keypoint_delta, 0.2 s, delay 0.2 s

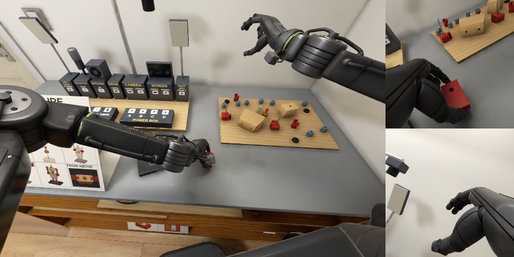R 158 165 495, -44 59 68, -8 -78 63, 57, tips 13 4 105, 20 74 105, 5 74 105, -8 33 55, -18 33 50. L 51 472 283, 38 92 -7, -17 0 -99, 30, tips 13 -9 105, 13 -66 106, 5 -37 56, -8 -34 51, -17 -33 46. Base. Head -12 48. Camera 1342, 0 74 67, 100 0 0

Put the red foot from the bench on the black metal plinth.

R500500499500503498499496504t500499500i500500500m500500500r500500500l499500500 L420434494510500530493500502t501484498i501516498m500500498r500499498l500500498 B500500500
